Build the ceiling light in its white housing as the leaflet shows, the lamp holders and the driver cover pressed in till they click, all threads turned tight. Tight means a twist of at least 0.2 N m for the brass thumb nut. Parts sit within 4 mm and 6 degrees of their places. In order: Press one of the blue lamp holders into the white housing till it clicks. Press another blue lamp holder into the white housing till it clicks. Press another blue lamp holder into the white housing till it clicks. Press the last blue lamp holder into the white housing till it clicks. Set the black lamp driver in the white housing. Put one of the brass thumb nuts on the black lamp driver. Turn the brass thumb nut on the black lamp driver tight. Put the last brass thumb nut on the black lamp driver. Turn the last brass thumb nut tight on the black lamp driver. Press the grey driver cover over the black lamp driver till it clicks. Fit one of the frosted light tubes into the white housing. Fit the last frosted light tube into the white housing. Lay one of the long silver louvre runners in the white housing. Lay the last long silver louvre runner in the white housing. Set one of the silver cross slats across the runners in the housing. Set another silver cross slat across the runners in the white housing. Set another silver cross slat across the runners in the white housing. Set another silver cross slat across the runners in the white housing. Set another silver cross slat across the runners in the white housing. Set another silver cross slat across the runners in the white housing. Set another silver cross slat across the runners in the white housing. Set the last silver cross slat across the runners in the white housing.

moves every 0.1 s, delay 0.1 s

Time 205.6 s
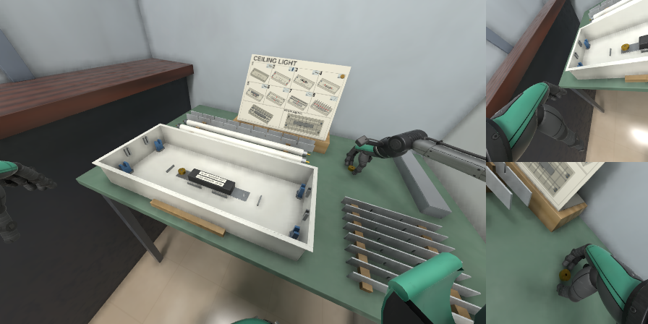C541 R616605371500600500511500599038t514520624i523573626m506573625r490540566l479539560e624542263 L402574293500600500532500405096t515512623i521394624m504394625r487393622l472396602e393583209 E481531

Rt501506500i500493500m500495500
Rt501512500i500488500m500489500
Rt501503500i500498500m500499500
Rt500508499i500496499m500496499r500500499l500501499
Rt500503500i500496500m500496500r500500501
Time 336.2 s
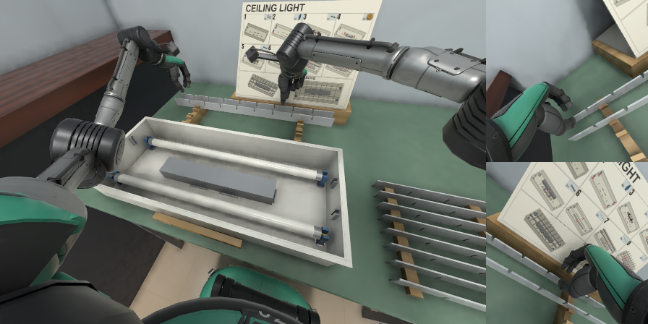C552 R531579381503600507529492595020t515530624i524564625m506564625r490541566l478540559e566527280 L433579411502600507472508404020t515470625i524436626m506436625r490460566l479461559e421557304 E518542

R502516500 L500516501
R501511500 L500511500
R500507500 L501507500
R500503500 L501503500
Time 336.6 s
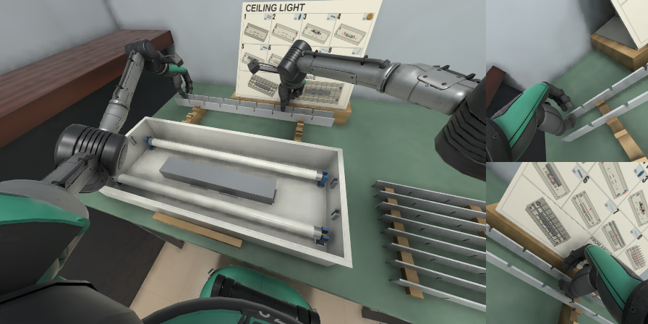C552 R532586381502600507529492595020t515530624i524564625m506564625r490541566l478540559e566529280 L433585411502600508472508404020t515470625i524436626m506436625r490460566l479461559e421559304 E518542

hold
hold
hold
Rt500505500i500496500m500495500 Lt500494500i500506500m500505500
hold
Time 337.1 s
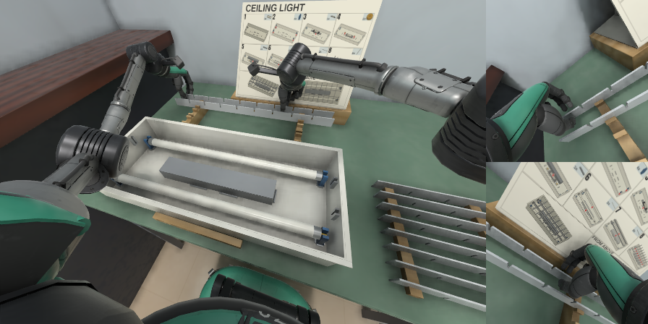C552 R532586381503600507529492595018t515531624i524564625m506563625r490541566l478540559e566530280 L433586412502600508472508404017t515469625i524437626m506437626r490460566l479461559e421560304 E518542

Ri500496500m500495500 Lt500494500i500507500m500505500
Rt500504500i500496500m500495500 Lt500495500i500507500m500505500
Rt500504500i500496500m500495500 Lt500495500i500507500m501505500
Rt500504500i500496500m500495500 Lt500495500m501505500
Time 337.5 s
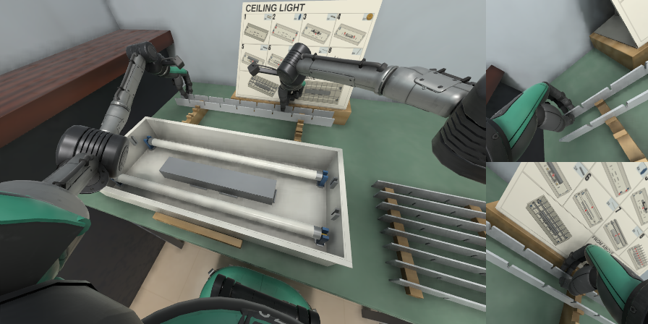C552 R532586381503600507529492595006t515536624i524558625m506556625r490541566l478540559e566529280 L433586412502600508472508404003t515462625i524446626m506444626r490460566l479461559e421560304 E518542

Rt500504500i500495500m500495500 Lt500499500m500506500
Rt500504500i500495500m500495500 Lt501490496i498507497m499504498
Rt499500500i500495500m500500499 Lt503473488i496515494m499510494r500499498l500500498
Rt500509496i499497498m499496497 Lt506459477i494521490m498516489r500500497
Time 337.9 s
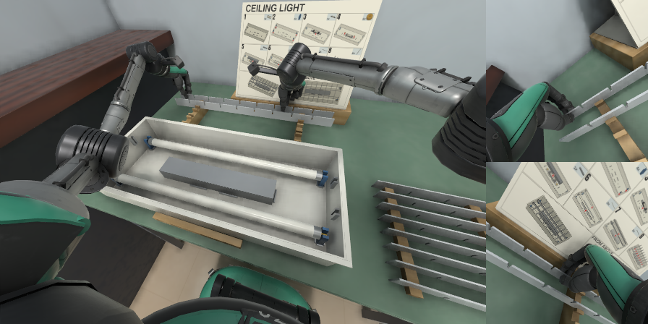C552 R532586381503600507529492595000t515538625i524553626m506553626r490541566l478540559e566529280 L433586412502600508472508404000t515461624i524448626m506447625r490460565l479461559e421560304 E518542

Rt503526488i497490495m499488493r500500497l501500498 L500499500t506458474i493523488m498518488l501500497
Rt506539478i496483491m498481489 Lt506458474r500500497
Rt506540476i495481490m498480488r500500497l501500497 Li493524488r500500497l501499498
Rr500500497 Ll500500498
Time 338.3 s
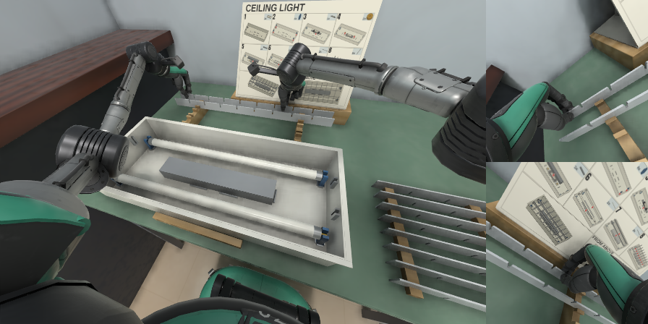C552 R532586381503600507529492595000t515541623i519553625m507553625r490541563l479540557e566530280 L433586412502600508473508404000t515460624i524448626m507448625r490460561l479460556e421560304 E518542

Ri499480490l500500498 Lr500500497l500500498
Ri496482490m498480487r500500497l500500498
Rr500500497l500500498 Lr500499497l500499498
R500497499 L500497500
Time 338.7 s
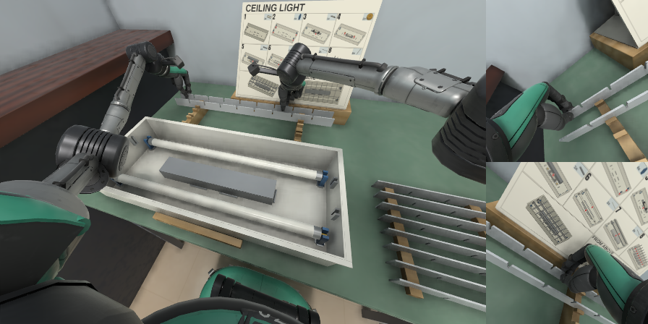C552 R532586381503600507529492595000t515541623i522553625m506553625r490540560l479540554e566530280 L433586412502600508473508404000t515459624i524448626m507448625r490460559l479460553e421560304 E518542

R500494499i497481490r500501497l500501498 L500494500
R500488498 L499488498r500499499l500499499
R498481495500500501500 L497481494
R495474486t505538477m498479487r499501499l500501499e512481496 L493475486
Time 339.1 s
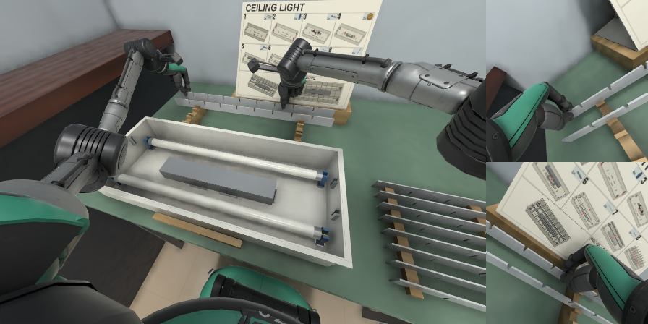C552 R531582380502600507529492595000t516541623i523553624m506553625r490541557l479541552e567527279 L433581411502600508472508404000t515459624i524448626m507448625r490459557l478459552e420559303 E518542

R490470476e518475492 L488472475500499500500i493524487r499499499l500499499
R487473465e522476490 L484473464
R485478457i496482491r500501499e524476487 L481478456
R485484451 L480485451
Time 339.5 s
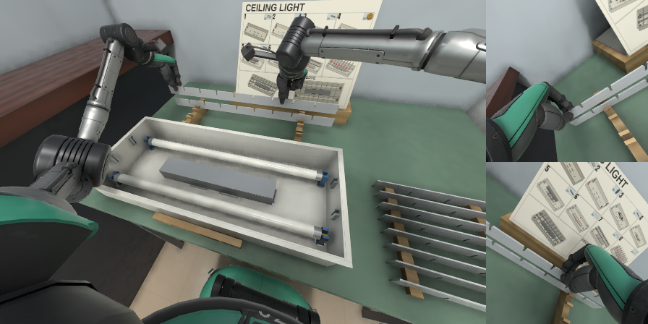C552 R526571367502600508528491596000t516541623i523553624m506552625r490542556l478542551e575517276 L428571397502600509473509404000t515459624i524449626m507448625r490458556l478458551e409562296 E518542

R485489448 L480490448499499500500
R486494447 L480494446
R486496447e513487490 L479497446
R486500446e511487490 L479500446e479515459
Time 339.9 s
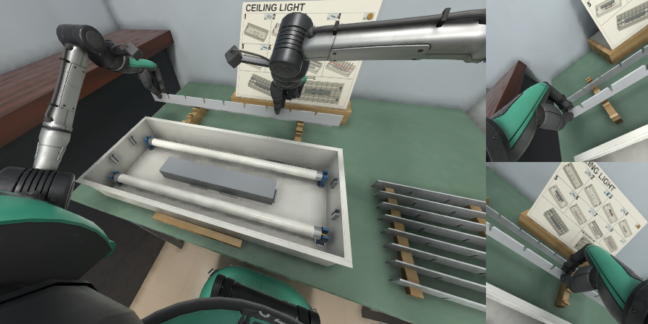C552 R519568346501600509528491596000t516541623i522553625m506553625r490543556l478542551e583511271 L422568375502600509473509404000t515459624i524449626m507448625r490458556l478458551e394567279 E518542

R487502446e508489492 L479501446e490521461
R488504448e505492494 L479503448
R488504451 L480504451498499500500
R490506457 L482506457
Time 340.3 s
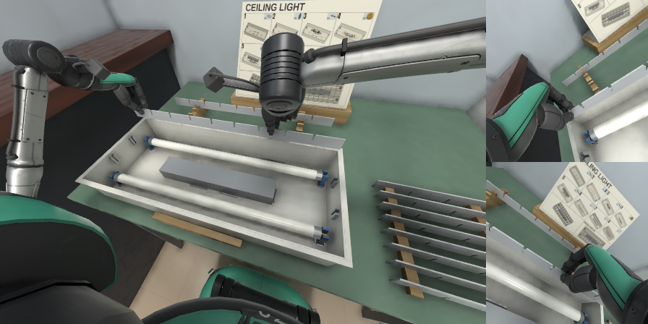C552 R513569324501600509528491596000t516541623i522553625m506553625r490543556l478542551e585507268 L416569354503600509473509404000t516459624i525448626m507448625r490458556l478458551e393577263 E518542

R493506466499500499500 L485506466
R496507475 L488506475
R499506483 L491505485
R501504491 L493503492
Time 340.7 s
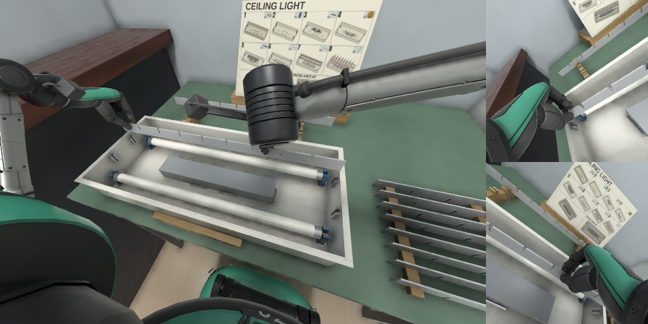C552 R509571313501600509527491596000t516541623i522553625m506553625r490543556l478542551e584507269 L412571342503600508473509404000t516459624i525448626m507448625r490458556l478458551e395582255 E518542

R503502496
Rt503538477 L495500500500499501500
hold
hold
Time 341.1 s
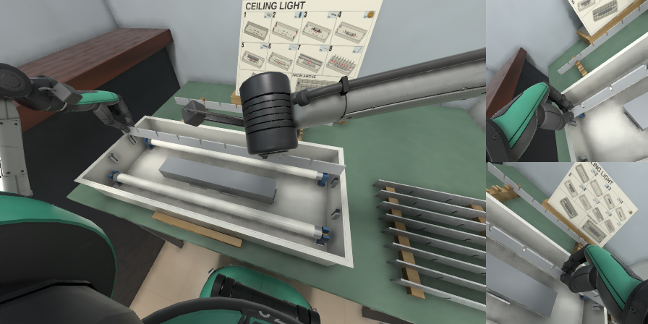C552 R509572312501600508527492596000t516541623i522553625m506553625r490543556l478542551e584507269 L412571341503600508473508404000t516459624i525448626m507448625r490458556l478458551e395583254 E518542

hold
R507502500501502498500 L499503502502500499500t505460475m498518489r500499500
R509503499503502497500 L502507503503500498500
R508504499e501496498 L501507503
R506505499 L498506501
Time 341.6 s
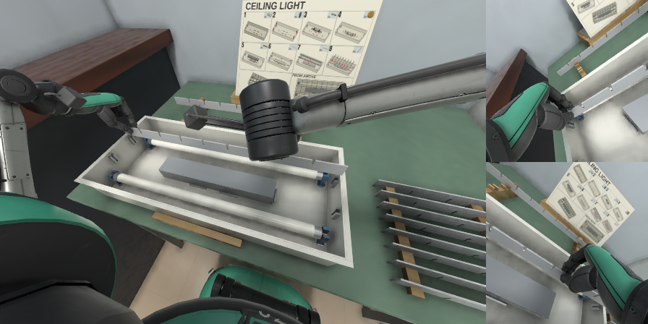C552 R511573312503599511528488595000t516541623i522553625m506553625r490543556l478542551e584506269 L414574342505599510472511405000t516459624i525448626m505447625r490457556l478458551e397585252 E518542

R504505500 L496505501
R503506500 L495505501
R502504500 L494503502
R501503500 L493502502
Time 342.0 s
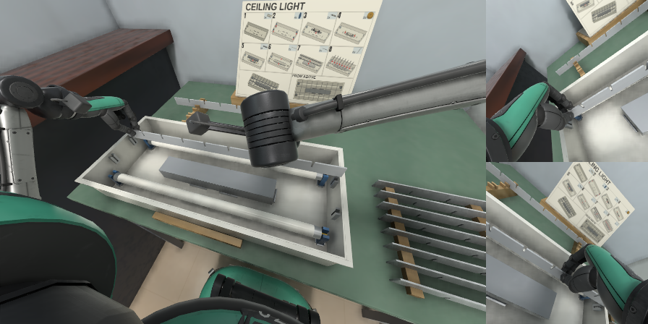C552 R510574312504599511528488595000t516541623i522553625m506553625r490543556l478542551e583507269 L414575342505599510472511405000t516459624i525448626m505447625r490457556l478458551e398586251 E518542

R502502500 Lt504460476i492525487
R503503500t502537478 L495502501
R504504500 L496503501501499501500
R504506499500501500500 L496504501
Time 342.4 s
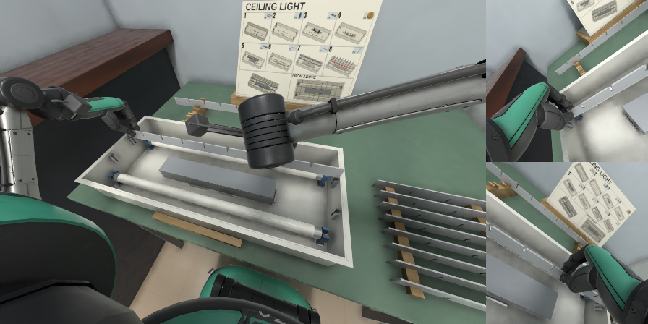C552 R510576312504599511528488595000t515541623i522553625m506553625r490543556l478542551e583507270 L413576343505599511472512405000t516459624i524448626m505447625r490457556l478458551e398586251 E518542

R504507499 L496503501
R504507499500501500500 L496504501500500501500
R504505500
L496501501500499501500
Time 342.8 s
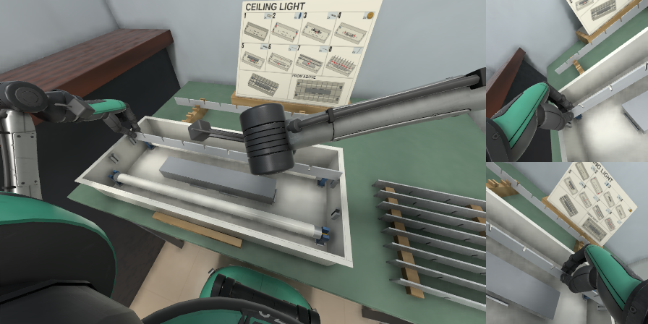C552 R510578312503599511528488595000t515541623i522553625m506553625r490543556l478542551e583509270 L413578342504599511472511405000t516459624i524448626m505448625r490457556l478458551e398587250 E518542

hold
R504501499
hold
R504502500 L496501501
R505504500 L496503501
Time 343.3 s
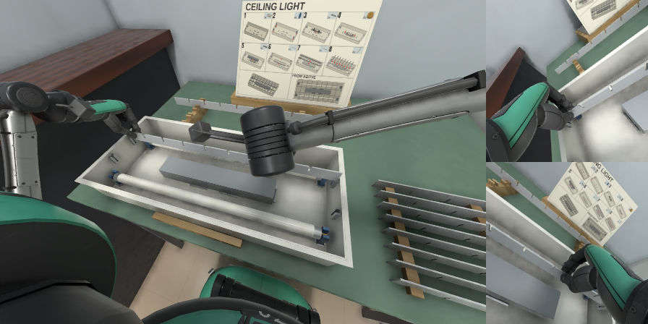C552 R510578312503599511528488595000t515541623i522553625m506553625r490543556l478542551e583509270 L413578342504599511472511405000t516459624i524448626m505447625r490457556l478458551e398587250 E518542

R505507499 L496506501t503460476i492526486
R504509499 L496509501
R504510500 L496510501
R504510500 L496509502
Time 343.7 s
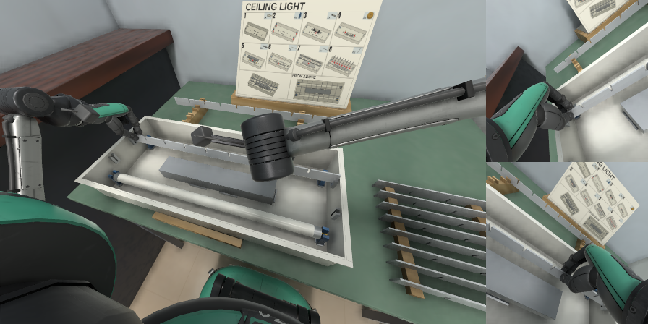C552 R510581312503599511528488595000t515541623i522553625m506553625r490543556l478542551e583510271 L413581342504599511472511405000t515459624i524448626m505448625r490457556l478458551e399588248 E518542

R504508500 L496506502
R504505500 L496504501
R504503500 L495503501
hold
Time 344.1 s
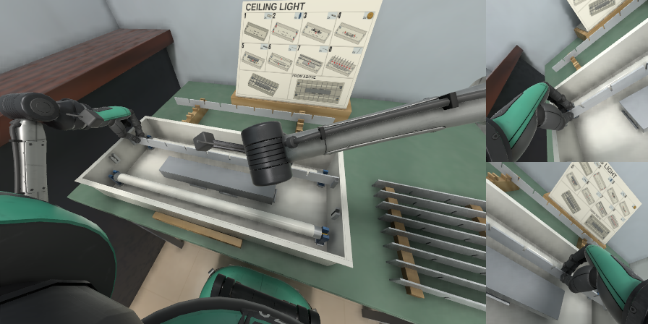C552 R510583312503599512528488595000t515541623i522553625m506553625r490543556l478542551e582512271 L413582342504599511472512405000t515459624i524448626m505448625r490457556l478458551e400588248 E518542

Rt501537478i497483491m498478486
L496502502
Rt500529485i497487494m498483490 Lt501469484i494520490m500513493
R503502500500500500500t498511496i495495498m500494497 Lt500489496i498507498m500505498
